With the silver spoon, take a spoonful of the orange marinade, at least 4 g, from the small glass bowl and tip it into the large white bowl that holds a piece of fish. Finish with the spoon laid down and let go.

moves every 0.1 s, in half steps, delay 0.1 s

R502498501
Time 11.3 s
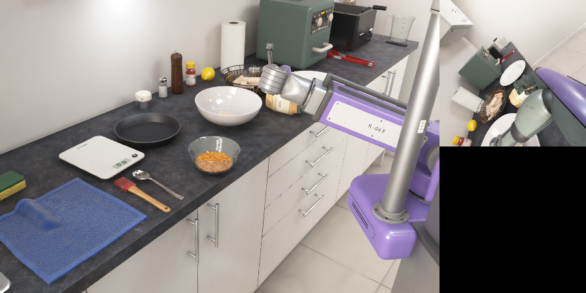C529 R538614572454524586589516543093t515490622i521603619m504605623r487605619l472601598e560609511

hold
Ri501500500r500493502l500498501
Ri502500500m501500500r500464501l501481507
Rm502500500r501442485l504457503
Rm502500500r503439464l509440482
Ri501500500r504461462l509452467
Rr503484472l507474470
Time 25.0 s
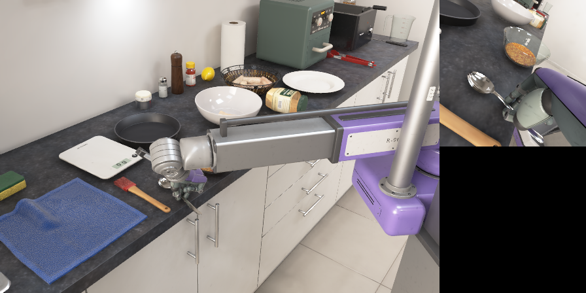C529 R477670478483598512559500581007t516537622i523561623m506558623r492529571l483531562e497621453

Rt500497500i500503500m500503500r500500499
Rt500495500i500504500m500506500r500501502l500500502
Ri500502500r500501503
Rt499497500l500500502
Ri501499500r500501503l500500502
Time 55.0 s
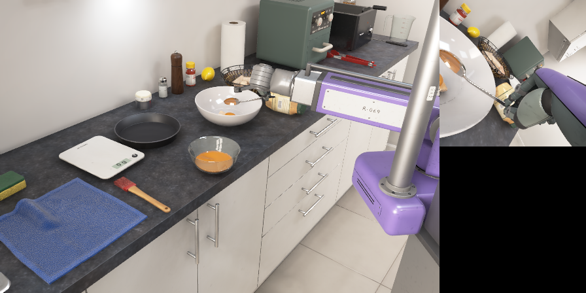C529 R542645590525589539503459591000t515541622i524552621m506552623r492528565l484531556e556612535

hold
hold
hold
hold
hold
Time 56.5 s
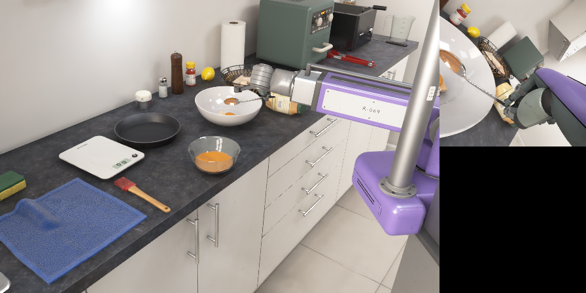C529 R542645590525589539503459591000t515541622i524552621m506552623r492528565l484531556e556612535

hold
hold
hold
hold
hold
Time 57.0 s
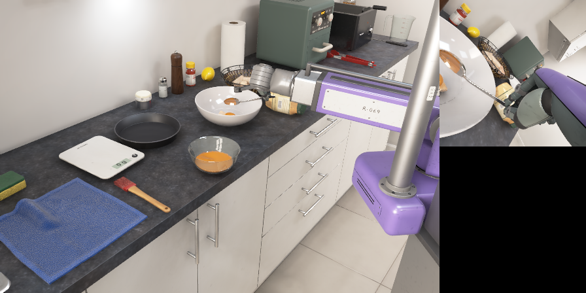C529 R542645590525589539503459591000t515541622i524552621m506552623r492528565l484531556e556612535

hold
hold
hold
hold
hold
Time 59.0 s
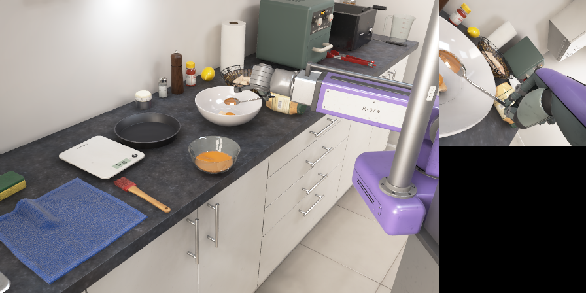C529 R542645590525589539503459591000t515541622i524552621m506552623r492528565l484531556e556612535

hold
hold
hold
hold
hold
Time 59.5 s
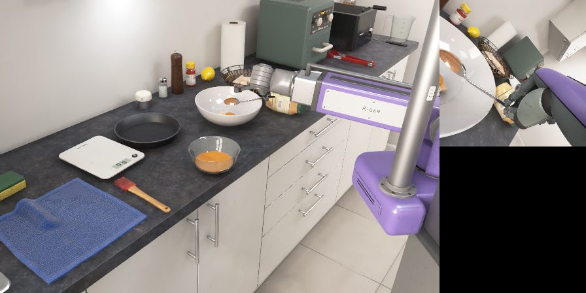C529 R542645590525589539503459591000t515541622i524552621m506552623r492528565l484531556e556612535

hold
hold
hold
hold
hold
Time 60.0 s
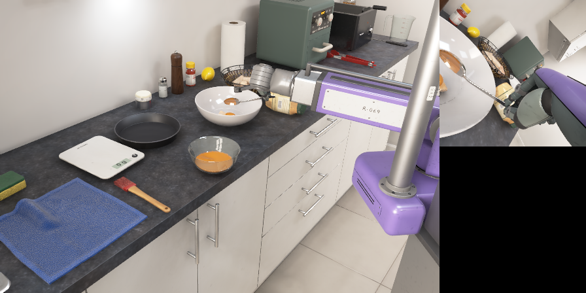C529 R542645590525589539503459591000t515541622i524552621m506552623r492528565l484531556e556612535

hold
Rt505537476i495481491
hold
hold
hold
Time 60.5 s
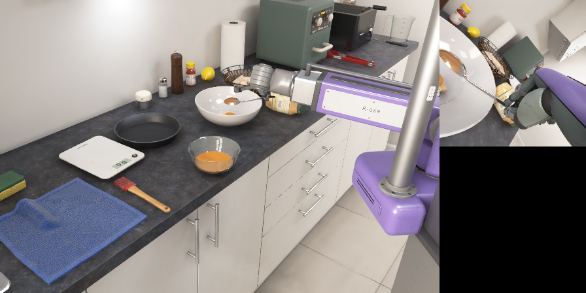C529 R542645590525589539503459591000t515541622i523552620m506552623r492528565l484531556e556612535

hold
hold
hold
hold
hold
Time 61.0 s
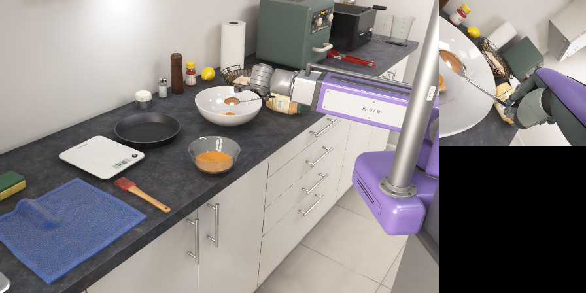C529 R542645590525589539503459591000t515541622i522553620m506552623r492528565l484531556e556612535

hold
hold
hold
hold
hold
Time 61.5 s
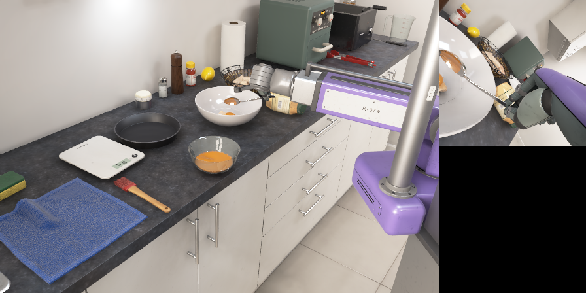C529 R542645590525589539503459591000t515541622i522553620m506552623r492528565l484531556e556612535

hold
hold
hold
hold
hold
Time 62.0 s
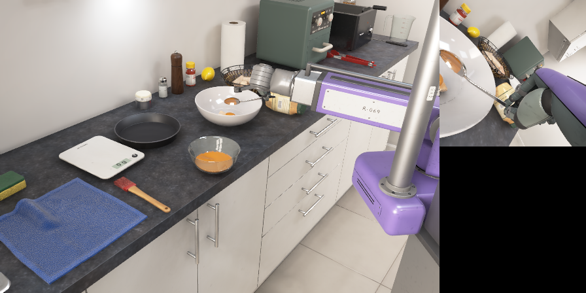C529 R542645590525589539503459591000t515541622i522553620m506552623r492528565l484531556e556612535

hold
hold
hold
hold
hold
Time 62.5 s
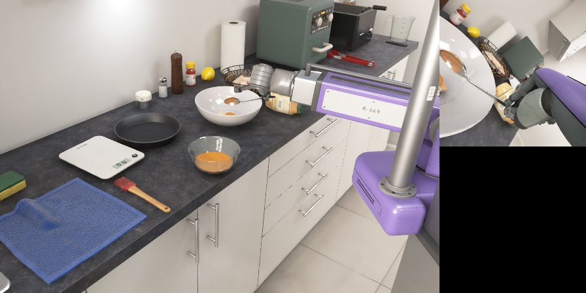C529 R542645590525589539503459591000t515541622i522553620m506552623r492528565l484531556e556612535

hold
hold
hold
hold
R503496503493502504500
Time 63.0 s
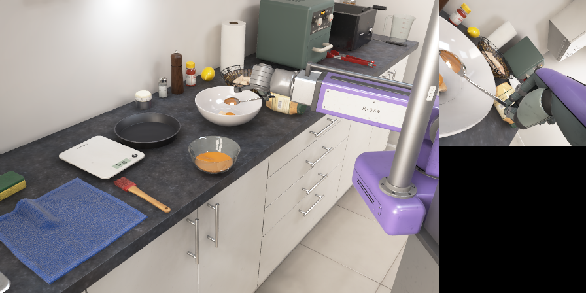C529 R542645590525589539503459591000t515541622i522553620m506552623r492528565l484531556e556612535

R505494503483504510500
R507492506468508520500
R508488508455510527500
R509486511443514534500
R508486510436514539500
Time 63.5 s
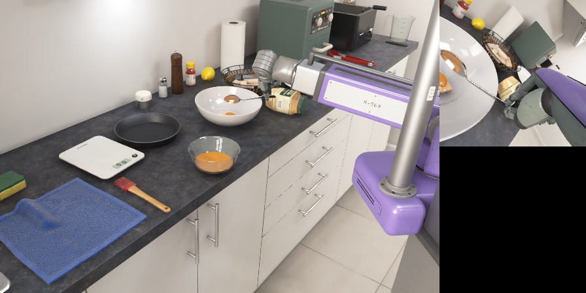C529 R542644591512598513513485598000t515541622i522553621m506551623r492528565l484531556e559600547

R501488502431512539500
R496490491431510539500
R488494476434508538500
R479494463438506537500
R469498446447506533500
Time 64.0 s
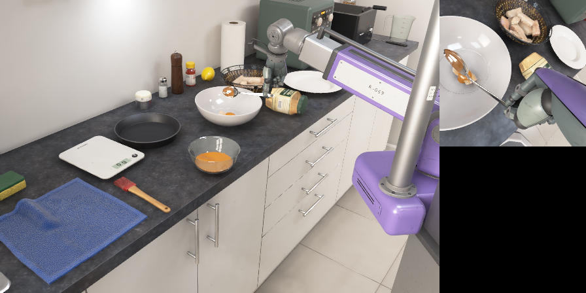C529 R539641586478587457517547587000t515541622i522553621m506551623r492528565l484531556e569591568

R461500431457506528500
R449502414472508517500
R441502403485510510500
R436504393495512505500t504537477
R433504387498514501500
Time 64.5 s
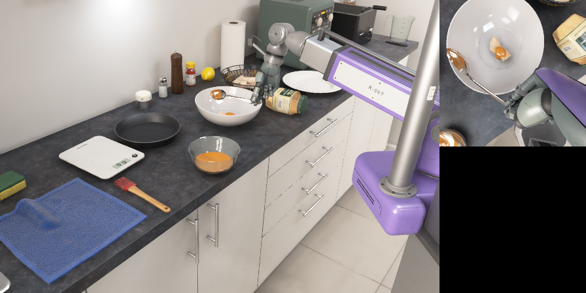C529 R526641566460567438512571570000t515541622i522553621m506551623r492528565l484531556e564594558

R431504386501514498500
R429502386502512499500
R429502388502512501500
R431502388502512501500
R431504388502512499500
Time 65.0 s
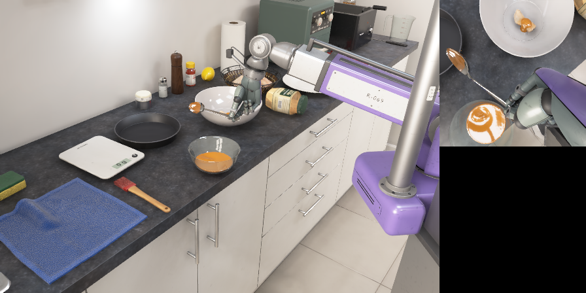C529 R507642537454569444521570568000t515541622i522553621m506551623r492528565l484531556e549594532

R433504389502512499500
R431504386502514501500
R431502388502514501500
R434506393500512500500
R436512398501510498500
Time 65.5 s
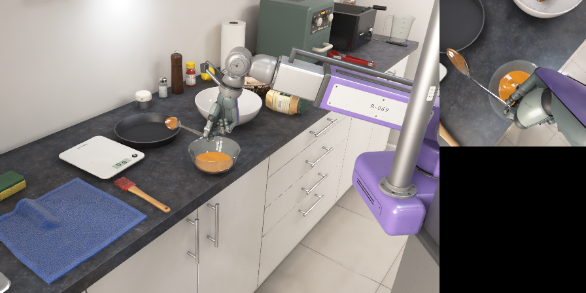C529 R489644508448571452530568567000t515541622i522553621m506551623r492528565l484531556e532595506

R445526413501510498500
R452542423501508498500
R460560440499506498500
R468570450499504496500
R476570465499504496500
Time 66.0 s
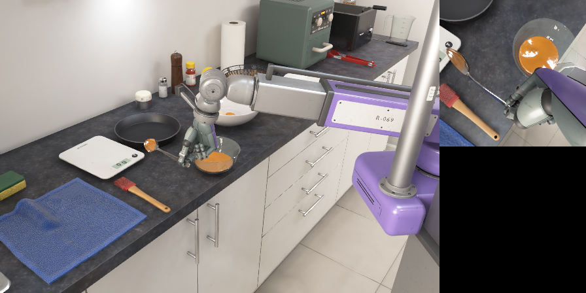C529 R475655487447572456537567565000t515541622i522553621m506551623r492528565l484531556e519605489

R485562473
R492550485501502498500
R496536493
R499522498
R502512501
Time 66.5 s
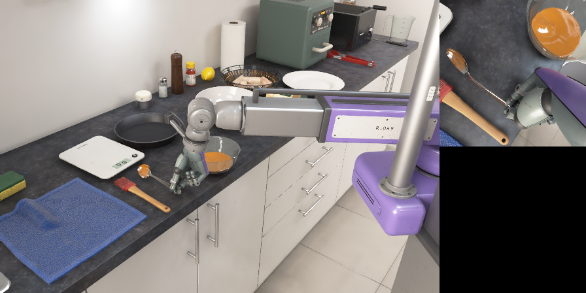C529 R472668482448574457540566564000t515541622i522553621m506551623r492528565l484531556e515614485

R502504501
hold
hold
hold
hold
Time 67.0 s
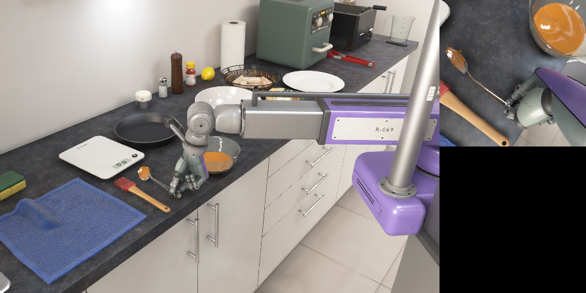C529 R471670482448574457539566564000t515541622i522553621m506551623r492528565l484531556e515615485

hold
hold
Rt503537477i496482492m498480487
hold
Rt501524488i498489496m499487493
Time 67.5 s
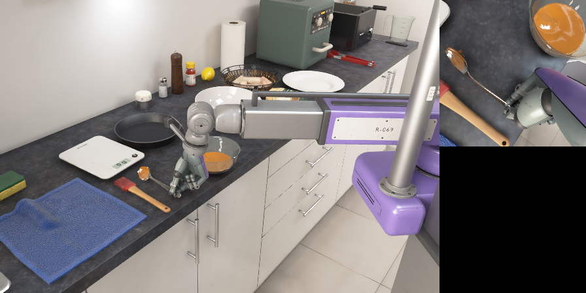C529 R471670482448574457539566564000t515541622i524552620m506551623r492528565l484531556e515615485

Rt500505498i498498499m500498499r500500499l500500501
Rt500500499i498501501m500501500r500501500l499500500
Ri499502501r499500500l501500500
Rt500500499m500501499r500499500l501500500
Ri499501501m500501500r500499500l501500500
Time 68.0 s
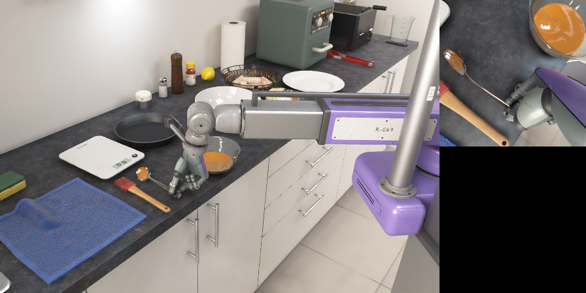C529 R471670482448574457539566564000t515538622i523554621m506553624r492529565l483531556e515615485

Rt500497500i500503501m499504500
Ri499504501
hold
Ri499501500m500502500
Rt500498500i500503501m501506500r500500503l500500505
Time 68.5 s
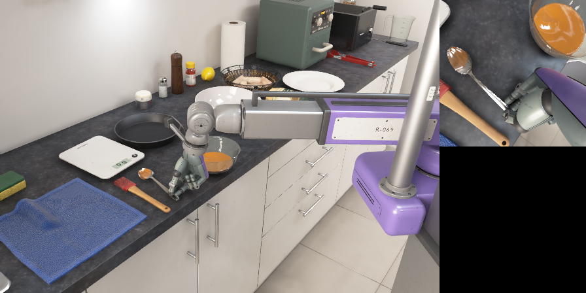C529 R471670482448574457539566564007t515535622i522558622m505555623r492528565l484531556e515615485

R502496501i501504501m501508500r499501505l499500505
R502494501t500498500i502505501m501509500r499501506l499501510
R501494502t500497500i502507501m501510501r499503506l499501506
R501494502i502507500m501509501r500502505
R501494502t501496500i501510500m501511501r500502504l500501502
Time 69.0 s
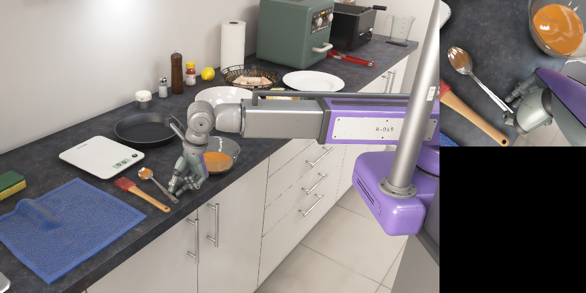C529 R471669482448574457539566564016t514532622i524563623m506563622r491530574l482531565e515614485

R504492501t501498500m501508502r500501503l500501502
R506486500t500495500i500510499m500510502r500501503l500501505
R507476498t500497500i500507499m500507502
R503462497t500494500m499508500
R494446498i500500501m499501500
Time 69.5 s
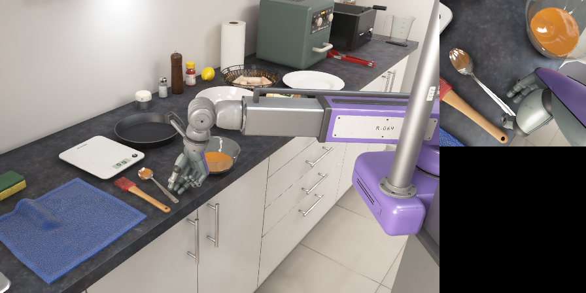C529 R472665481448574457540566564033t515527622i524575622m507574624r492532578l482532570e516610484

R480430499t500494500i500502501m500500499
R466418501i499501501
R460414502t500495500i499502500m500501500
R462422502t500497500i499500500m500501500
R470440502i500499500
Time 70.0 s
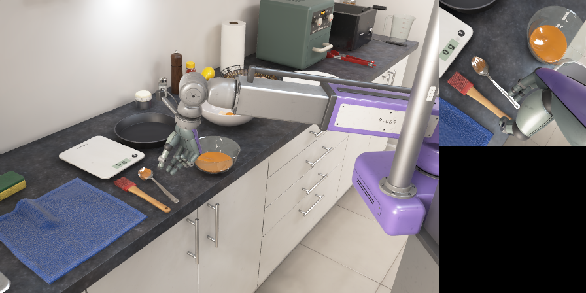C529 R465646481448574457540565564041t515520622i523577623m506576623r492532578l482532570e507594484

R483462502
hold
hold
R502498501
hold
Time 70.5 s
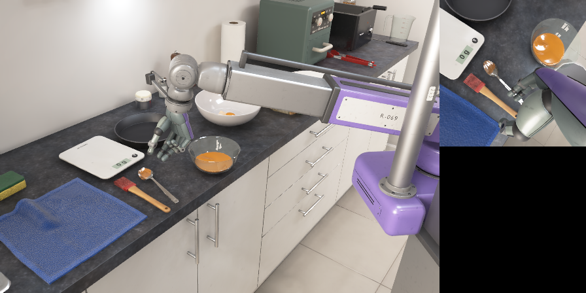C529 R462640481448574457539566564042t515519622i523576623m507576623r492532578l482532570e505590484

hold
hold
hold
hold
hold
